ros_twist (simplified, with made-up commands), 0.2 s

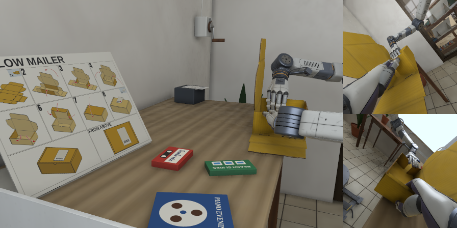R 563 -123 806, 0 15 -99, -6 99 15, 4, tips 16 44 121, 20 62 124, 4 64 123, -12 64 121, -27 80 109. L 535 149 781, 13 -53 -84, -16 82 -54, 28, tips 56 -104 74, 27 -141 99, 4 -153 102, -18 -145 97, -41 -123 85. Base. Camera 483 1092 1079, 40 -89 -24, -91 -41 0

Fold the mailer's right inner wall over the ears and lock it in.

right_twist: {linear: {x: 0.001, y: 0.004, z: -0.008}, angular: {x: -0.12, y: 0.01, z: 0.00}}
right_gripper: {position: 0.000}
right_thumb: {thumb_x: 0.000, thumb_y: 0.000, thumb_z: 0.000}
right_index: {index_x: 0.000, index_y: 0.000, index_z: 0.000}
right_middle: {middle_x: 0.000, middle_y: 0.000, middle_z: 0.000}
right_ring: {ring_x: 0.000, ring_y: 0.000, ring_z: 0.000}
right_little: {little_x: 0.000, little_y: -0.005, little_z: 0.000}
left_twist: {linear: {x: 0.000, y: 0.000, z: 0.000}, angular: {x: 0.00, y: 0.00, z: 0.00}}
left_gripper: {position: 0.028}
left_thumb: {thumb_x: 0.000, thumb_y: 0.000, thumb_z: 0.000}
left_index: {index_x: 0.002, index_y: -0.006, index_z: -0.005}
left_middle: {middle_x: 0.000, middle_y: 0.000, middle_z: 0.000}
left_ring: {ring_x: 0.000, ring_y: -0.003, ring_z: -0.006}
left_little: {little_x: 0.000, little_y: 0.000, little_z: 0.000}
cmd_vel: {linear: {x: 0.000, y: 0.000}, angular: {z: 0.00}}
